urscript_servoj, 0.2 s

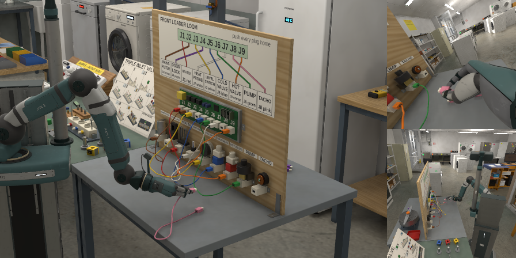R joints -71 51 113 -56 75, 232 621 84, -32 86 -39, 93 36 1, 6, tips 17 31 125, 16 59 126, 6 45 63. Torso joints 668. Base. Camera 2137 319 995, -93 16 -33, 17 99 -1
servoj([-1.2454, 0.8975, 1.9732, -0.9842, 1.3110])
rq_move(240)
set_thumb([0.017, 0.031, 0.125])
set_index([0.016, 0.059, 0.126])
set_middle([0.006, 0.045, 0.063])
set_torso([0.668])
set_base([0.000, 0.000, 0.0000])

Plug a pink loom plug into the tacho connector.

rq_move(255)
set_thumb([0.019, 0.048, 0.119])
set_index([0.019, 0.042, 0.120])
set_base([0.000, 0.000, -0.0008])
